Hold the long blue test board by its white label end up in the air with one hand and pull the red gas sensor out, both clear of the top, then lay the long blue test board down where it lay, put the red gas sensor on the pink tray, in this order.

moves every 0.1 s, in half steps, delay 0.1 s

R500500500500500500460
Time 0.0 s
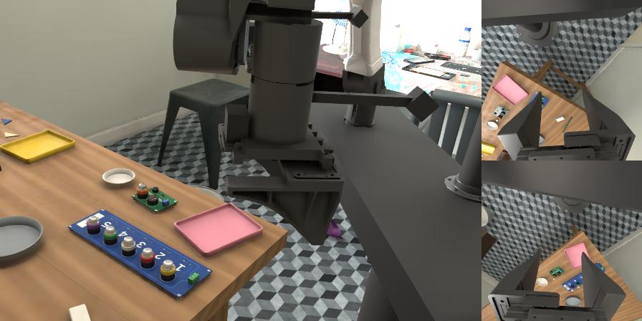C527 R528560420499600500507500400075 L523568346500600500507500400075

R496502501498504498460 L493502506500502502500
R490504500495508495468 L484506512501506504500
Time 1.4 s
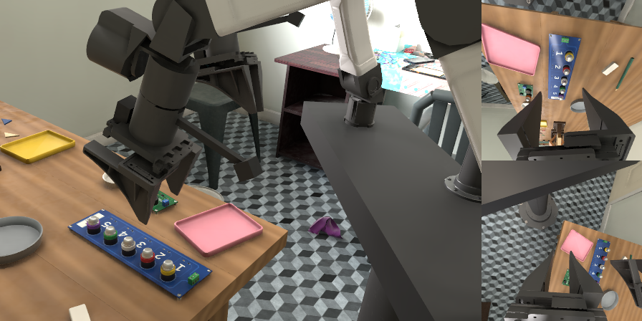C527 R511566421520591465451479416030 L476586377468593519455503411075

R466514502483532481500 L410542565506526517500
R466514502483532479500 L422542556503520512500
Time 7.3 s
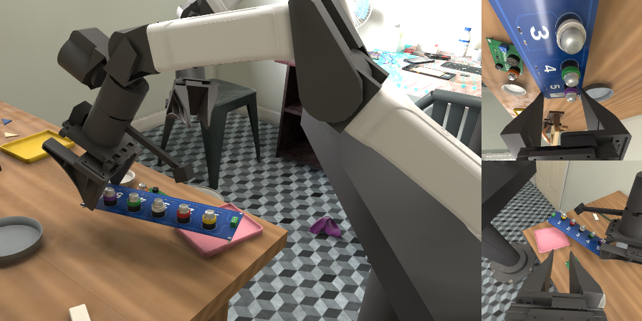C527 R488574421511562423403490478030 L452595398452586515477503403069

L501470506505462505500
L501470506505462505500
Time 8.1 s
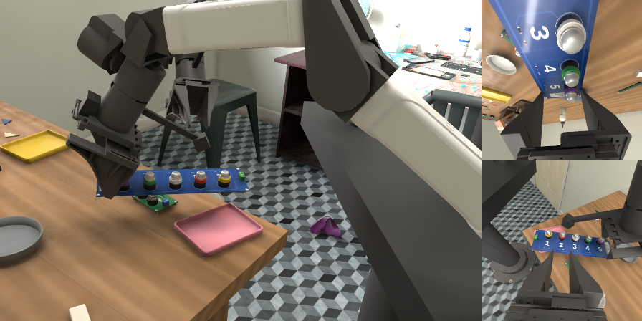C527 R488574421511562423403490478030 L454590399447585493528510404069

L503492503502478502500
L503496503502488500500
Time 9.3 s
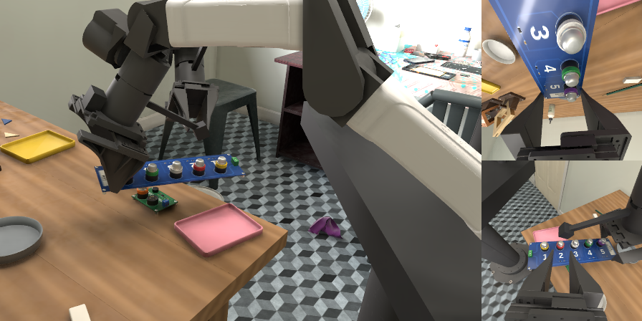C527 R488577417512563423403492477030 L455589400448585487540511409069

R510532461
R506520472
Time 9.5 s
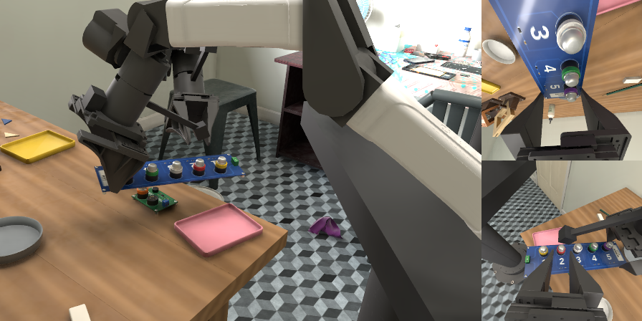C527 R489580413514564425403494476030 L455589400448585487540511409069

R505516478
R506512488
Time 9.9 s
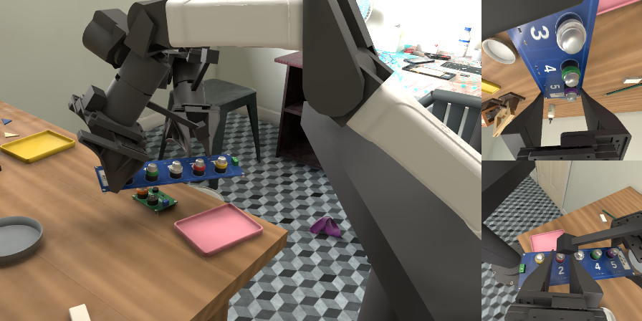C527 R490582409514564425403493476030 L455589400448585487540511409069

hold
hold
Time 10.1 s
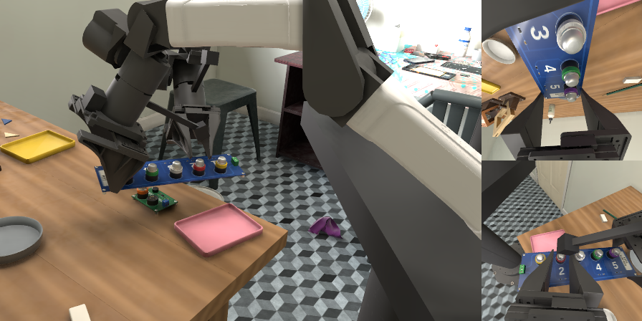C527 R490583409514564425403494476030 L455589400448585487540511409069

hold
R502510498
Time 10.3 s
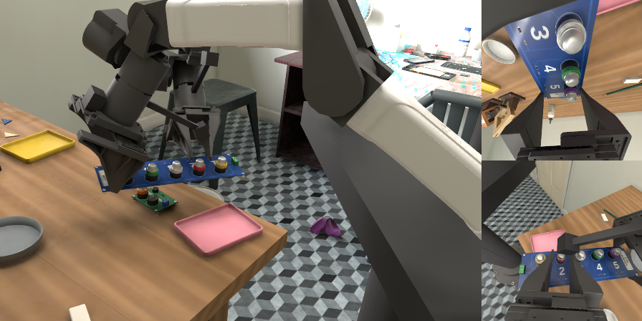C527 R490583409515564425403494476030 L455589400448585487540511409069

R501516496
R501518496
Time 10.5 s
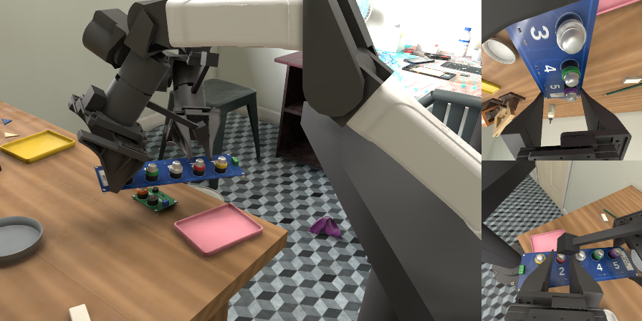C527 R490584408515564425403494476030 L455589400448585487540511409069

R503518495
hold
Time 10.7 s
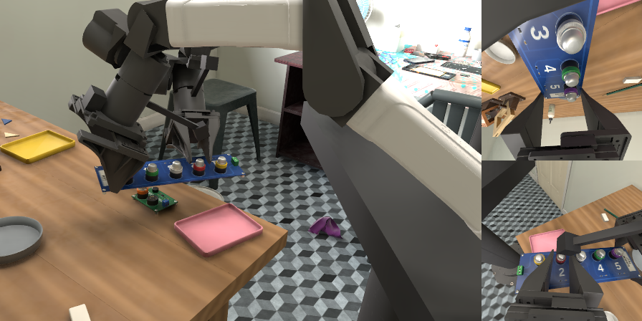C527 R490585408515564425403494476030 L455589400448585487540511409069

R502510500
hold
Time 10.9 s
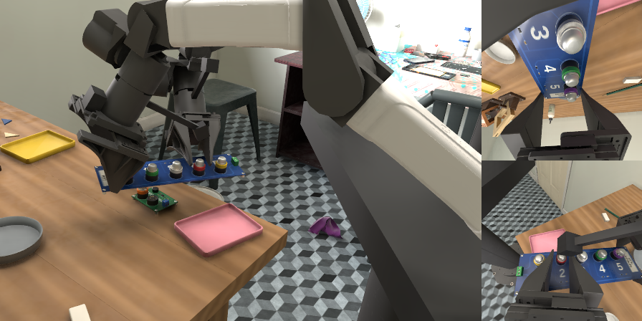C527 R490585408514564425403494476030 L455589400448585487540511409069

R502506498502500500470
hold
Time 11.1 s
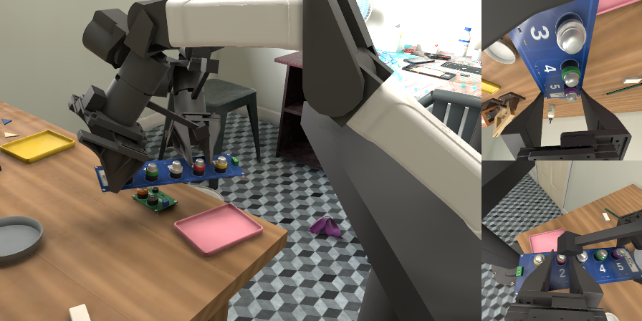C527 R490585408515564425403494476021 L455589400448585487540511409069

hold
hold
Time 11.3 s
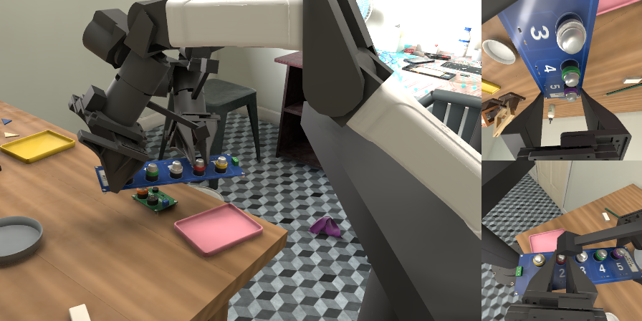C527 R490585408514564425403494476019 L455589400449585487540511409069

R502506500
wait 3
R501494504505500493500
R500480508508500488500
R501472506508500482500
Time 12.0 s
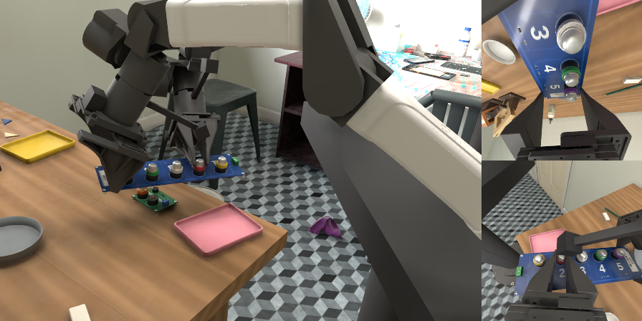C527 R490585408515565426403495477019 L455589400449585488540511409069

R499468504504500483500
R499472504496500499500 L495492497
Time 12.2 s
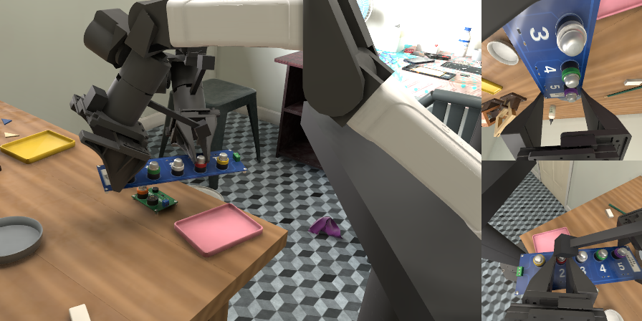C527 R490584409519568429403503477019 L455589401449585489540512409069

R501478504487498515500
R502484502484498522500
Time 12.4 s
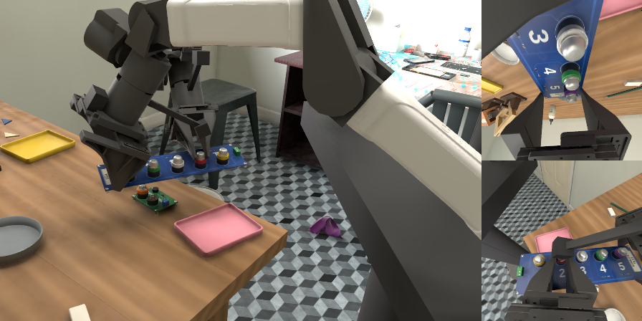C527 R490582409520568429403504477019 L455588401449585489541513410069

R504488501488498519500
R502488502497500503500
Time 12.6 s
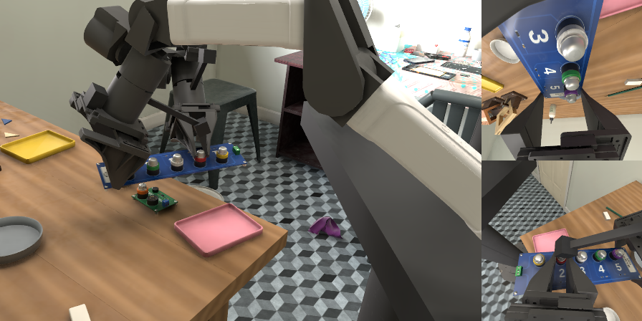C527 R490582410515566426403496476019 L455588401449585489541513410069

R498488500503500487500
R496486499507500478500
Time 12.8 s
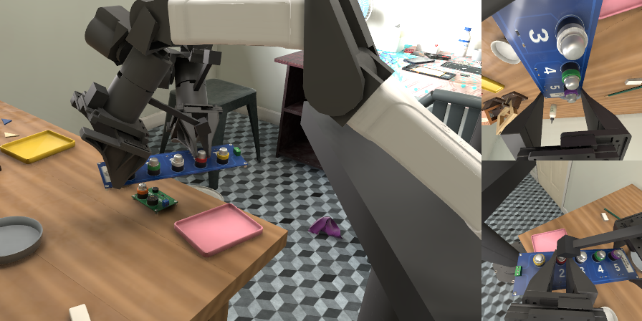C527 R490582410514566427403495477019 L455588401448585489540513409069

R495484497504500483500
R498484498496500501500
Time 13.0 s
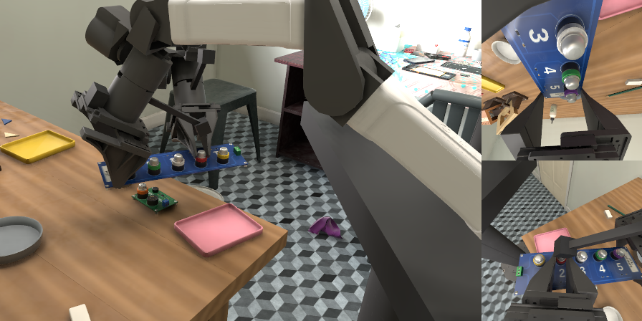C527 R490582410519568429403502477019 L455588401448585489540513409069

R500482498485498518500
R500484500482498522500
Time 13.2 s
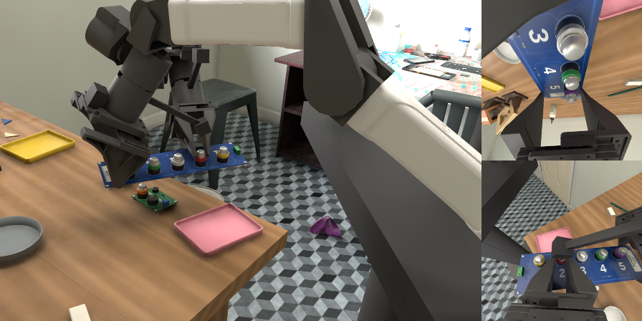C527 R490582410519568429403502477019 L455588401448585489541513410069

R502486500486498520500
R500488498497498503500
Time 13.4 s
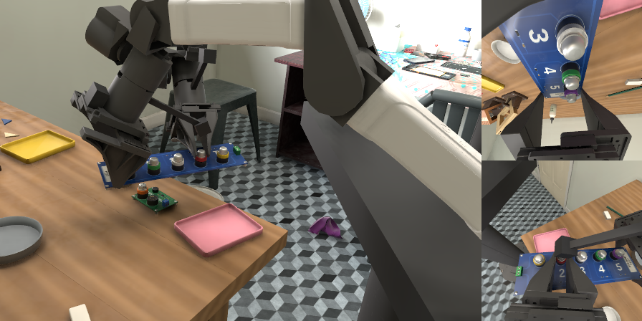C527 R490582410514566426403495476019 L455588401448585489541513410069

R500488498505500485500
R496486499507502478500
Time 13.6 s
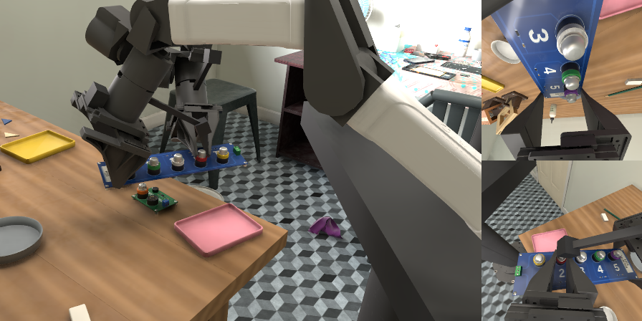C527 R491582410515566427403496476019 L455588401448585489541513410069

R496486499504502483500
R498484498496500501500
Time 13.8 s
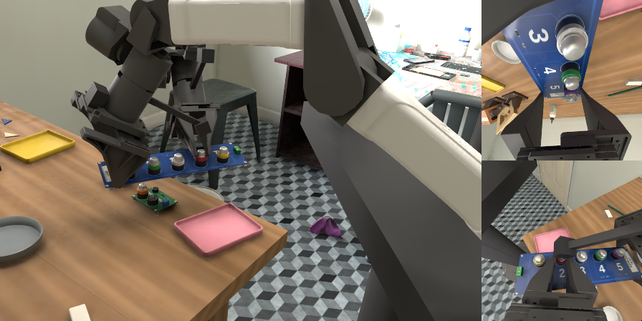C527 R490582410520568429403504477019 L455588401448585489541513410069

R498484500487498517500
R502486498483496524500
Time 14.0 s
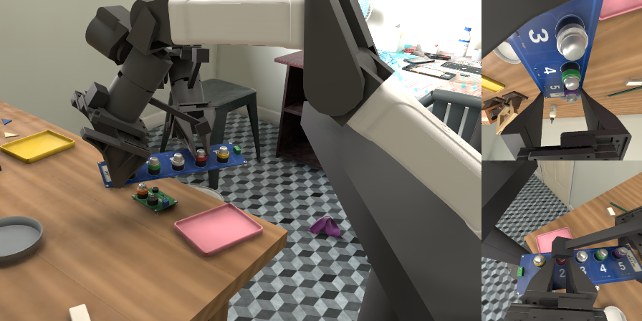C527 R490582410520568429403505477019 L455588401448585489541514410069

R502488498486498520500
R500488498497500503500
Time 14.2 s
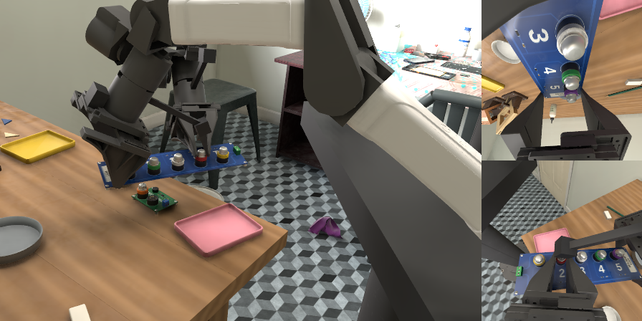C527 R490582410515566426403494476019 L455588401448585489541513410069

R498488498505500485500
R496488499507502478500
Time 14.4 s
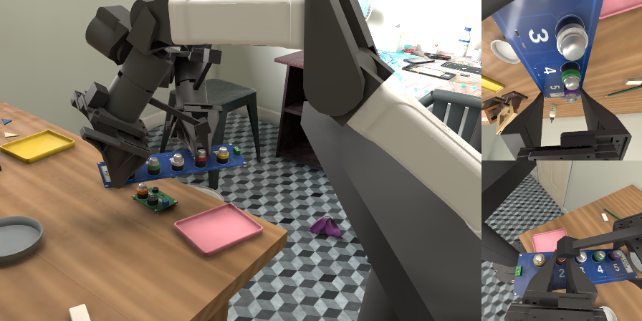C527 R491582410514566426403494476019 L455588401448585489541513410069

R496486499504502483500
R498484500496500501500
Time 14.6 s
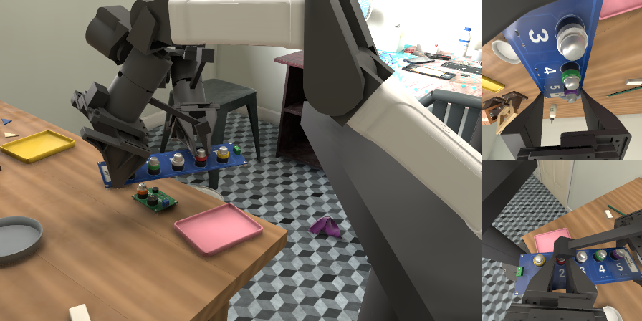C527 R490582410520568429403504477019 L455588401448585489541513410069

R502484498487498517500
R502484500485498524500
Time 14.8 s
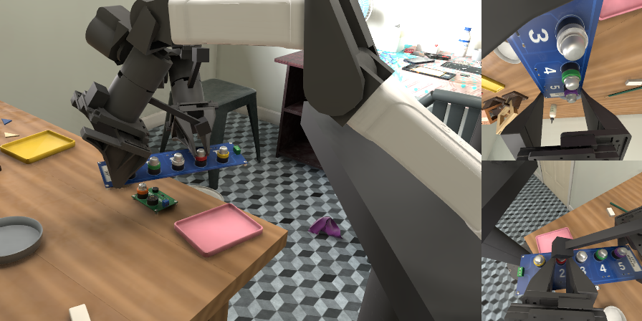C527 R490582410519568429403503477019 L455588401448585489541513410069

R502486500486498520500
R500488500495498503500
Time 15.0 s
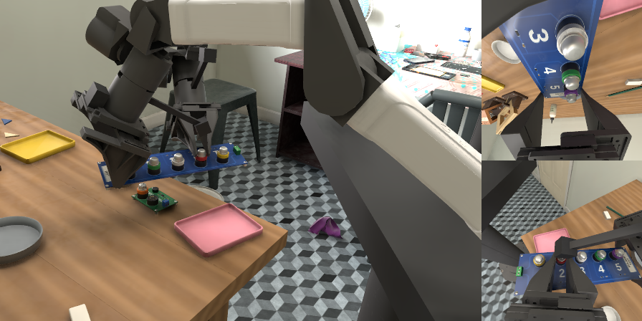C527 R490581410515566427403496477019 L455588401448585489541513410069

R498488498502500489500
R498488498
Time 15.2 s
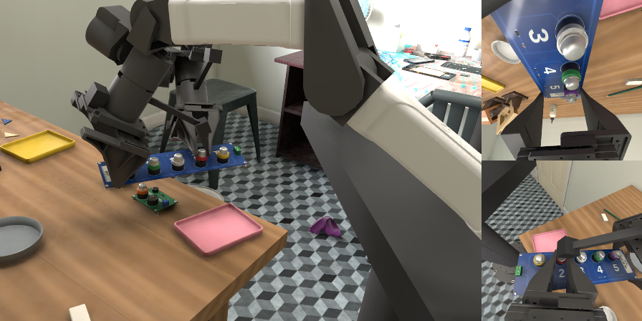C527 R490581410514566426403493476019 L455588401448585489540513410069

R498486500499500494500
hold
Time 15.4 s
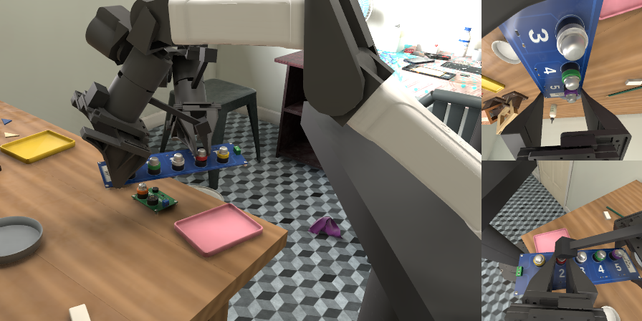C527 R490582410516567428403498476019 L455588401448585489541513410069

R498486498
hold
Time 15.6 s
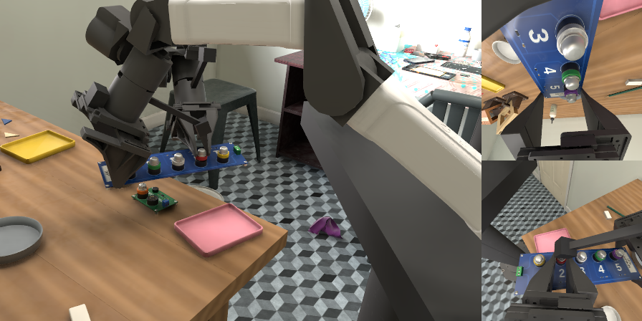C527 R490582410517567428403499476019 L455588401448585489540513410069

hold
R496486501497500497500
R497486503498500492500
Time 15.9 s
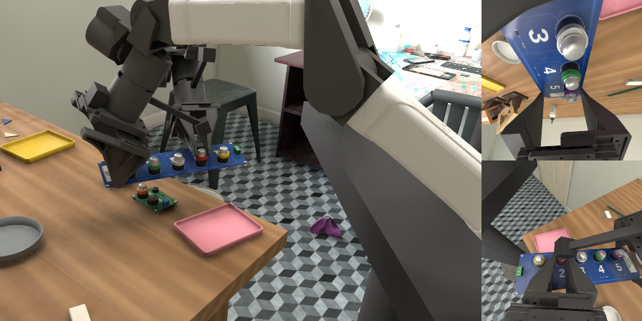C527 R490582410517567428403500476019 L455588401448585489541513410069

R497486503501500487500
R496486501501502487500
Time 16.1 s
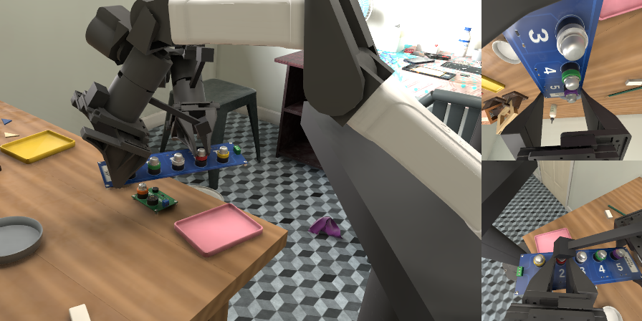C527 R490582410519567429403503476019 L455588401448585489541514410069

R497486503496500501500
R499492504489498517500
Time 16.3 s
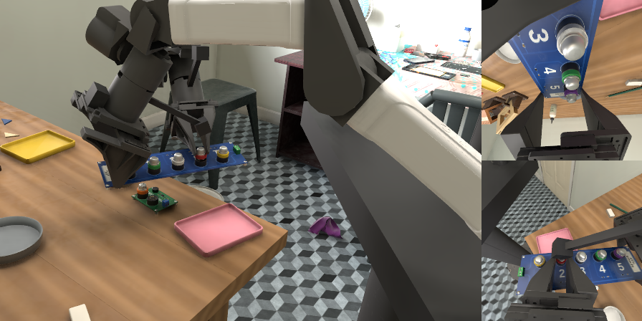C527 R490581410521568429403506477019 L455588401448585489541514410069

R503496503486498521500
R504496501489498517500
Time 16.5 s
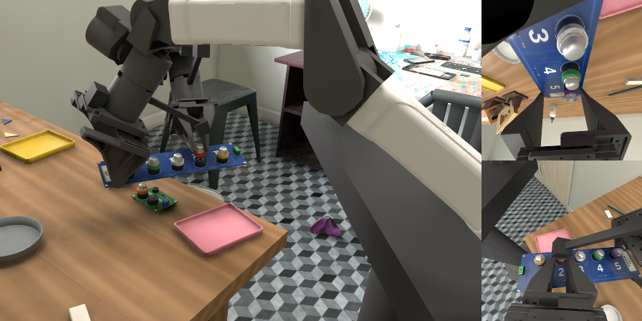C527 R489580411518567428403501476019 L455588401448585489540513409069

R502494500498500500500
R500494498507502484500
